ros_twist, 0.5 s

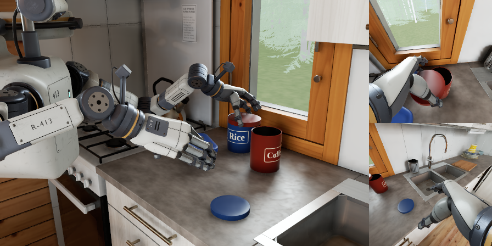R 439 -193 238, 22 56 -80, 97 -19 13, 96, tips 15 -12 123, 21 103 125, 4 106 126, -12 107 122, -28 104 103. L 610 241 183, 52 -18 -84, -50 -86 -13, 96, tips 15 14 122, 21 -119 116, 4 -119 118, -13 -99 121, -28 -116 93. Camera 507 -868 534, -9 94 -32, 100 9 -2

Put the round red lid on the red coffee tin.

right_twist: {linear: {x: 0.000, y: 0.000, z: 0.000}, angular: {x: 0.00, y: 0.00, z: 0.00}}
right_gripper: {position: 0.096}
right_thumb: {thumb_x: 0.000, thumb_y: 0.000, thumb_z: 0.000}
right_index: {index_x: 0.000, index_y: 0.000, index_z: 0.000}
right_middle: {middle_x: 0.000, middle_y: 0.000, middle_z: 0.000}
right_ring: {ring_x: 0.000, ring_y: 0.000, ring_z: 0.000}
right_little: {little_x: 0.000, little_y: 0.000, little_z: 0.000}
left_twist: {linear: {x: 0.146, y: 0.008, z: -0.040}, angular: {x: 0.08, y: 0.14, z: 0.01}}
left_gripper: {position: 0.096}
left_thumb: {thumb_x: 0.000, thumb_y: 0.000, thumb_z: 0.000}
left_index: {index_x: 0.000, index_y: 0.000, index_z: 0.000}
left_middle: {middle_x: 0.000, middle_y: 0.000, middle_z: 0.000}
left_ring: {ring_x: 0.000, ring_y: 0.000, ring_z: 0.000}
left_little: {little_x: 0.000, little_y: 0.000, little_z: 0.000}
